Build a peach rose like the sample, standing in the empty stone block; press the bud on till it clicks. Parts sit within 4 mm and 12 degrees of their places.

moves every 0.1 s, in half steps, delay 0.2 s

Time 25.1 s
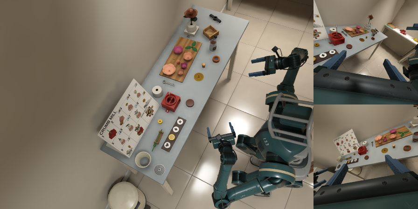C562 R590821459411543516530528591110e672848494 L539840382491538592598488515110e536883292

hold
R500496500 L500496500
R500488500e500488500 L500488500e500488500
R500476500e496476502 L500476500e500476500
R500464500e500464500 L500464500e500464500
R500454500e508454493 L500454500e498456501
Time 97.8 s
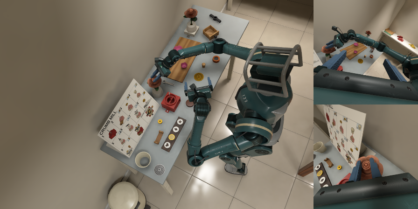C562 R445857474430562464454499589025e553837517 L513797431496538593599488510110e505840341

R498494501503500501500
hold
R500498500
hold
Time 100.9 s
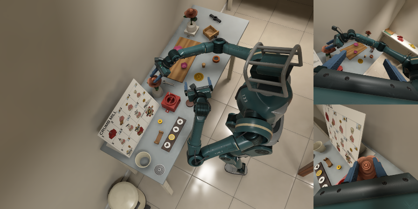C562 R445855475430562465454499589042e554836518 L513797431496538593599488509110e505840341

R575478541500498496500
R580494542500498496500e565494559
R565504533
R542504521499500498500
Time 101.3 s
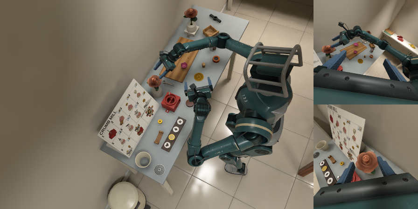C562 R458849482431563465454499589070e565834529 L513797431496538593599488509110e505840341

R520504509
hold
hold
hold
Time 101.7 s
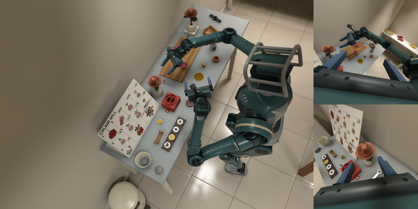C562 R466849486431564465454500589070e570834533 L513797431496538593599488509110e505840341

hold
hold
hold
hold
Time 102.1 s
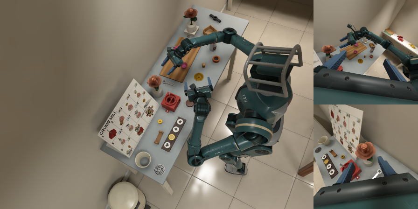C562 R466849486432564465454500589070e570834533 L513797431496538593599488509110e505840341

hold
hold
hold
hold
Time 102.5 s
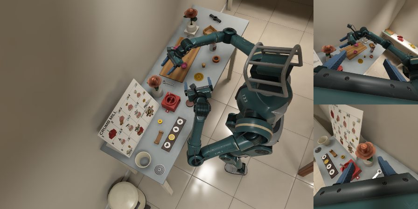C562 R466849486432564465454500589070e570834533 L513797431496538593599488509110e505840341

done
